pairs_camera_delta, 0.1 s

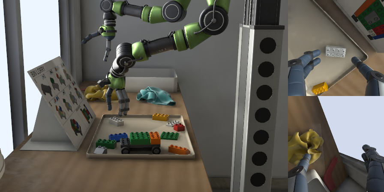R -254 -238 1986, -59 78 23, -77 -62 14, 126, tips 0 -75 146, 12 74 147, -12 74 147. L -112 54 1543, -1 98 22, -60 -18 78, 78, tips 0 48 145, 12 -47 147, -12 -47 147. Base. Camera 453, 1 -98 -22

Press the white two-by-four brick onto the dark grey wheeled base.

R: position x=+0 y=+0 z=+0 index index_x=+0 index_y=+0 index_z=+0 middle middle_x=+0 middle_y=+0 middle_z=+0 | L: position x=+0 y=+9 z=+1 grip=+1 index index_x=+0 index_y=+0 index_z=+0 middle middle_x=+0 middle_y=-1 middle_z=+0 | base forward=+0 left=+0 turn_left=+0.0
